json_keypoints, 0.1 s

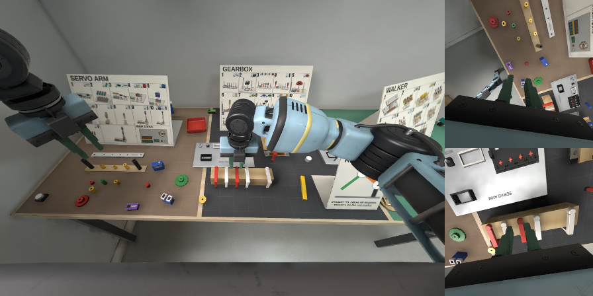R 494 -50 868, 1 -1 -100, 0 -100 1, 24. L 431 327 1026, 0 -1 -100, 80 -60 1, 24. Base. Head 0 49. Camera 192 0 1306, 66 0 -76, 0 -100 0
{"right": {"points": [492.9, -49.4, 988.0, 493.5, -28.2, 867.9, 493.6, -72.1, 868.2]}, "left": {"points": [430.6, 328.2, 1145.7, 448.7, 313.9, 1025.9, 413.5, 340.6, 1025.5]}, "base": [0.0, 0.0, 0.000], "head": [-0.002, 0.856]}

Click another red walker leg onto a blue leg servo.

{"right": {"points": [493.0, -50.0, 986.0, 493.8, -28.8, 865.9, 493.7, -72.8, 866.1]}, "left": {"points": [430.7, 328.3, 1145.6, 448.7, 314.0, 1025.8, 413.5, 340.7, 1025.4]}}
